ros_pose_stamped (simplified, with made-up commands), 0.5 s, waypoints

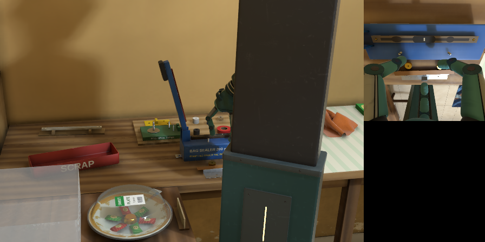R 307 237 101, 0 0 -100, 3 -100 0, 72, tips 0 -52 152, 35 20 147, -35 20 147. Base. Camera -1249 -185 834, 86 33 -39, 36 -93 1
pose: {position: {x: 0.3074, y: 0.2368, z: 0.1013}, orientation: {x: 1.000, y: 0.014, z: -0.003, w: 0.001}}
gripper: {position: 0.0716}
thumb: {thumb_x: 0.0000, thumb_y: -0.0520, thumb_z: 0.1525}
index: {index_x: 0.0345, index_y: 0.0199, index_z: 0.1468}
middle: {middle_x: -0.0350, middle_y: 0.0202, middle_z: 0.1472}
base: {forward: 0.0000, left: 0.0000, turn_left: 0.000}

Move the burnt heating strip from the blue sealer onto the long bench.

pose: {position: {x: 0.3428, y: 0.2582, z: 0.1082}, orientation: {x: 1.000, y: 0.014, z: -0.002, w: 0.001}}
gripper: {position: 0.0425}
thumb: {thumb_x: 0.0000, thumb_y: -0.0299, thumb_z: 0.1362}
index: {index_x: 0.0240, index_y: 0.0140, index_z: 0.1364}
middle: {middle_x: -0.0235, middle_y: 0.0133, middle_z: 0.1365}
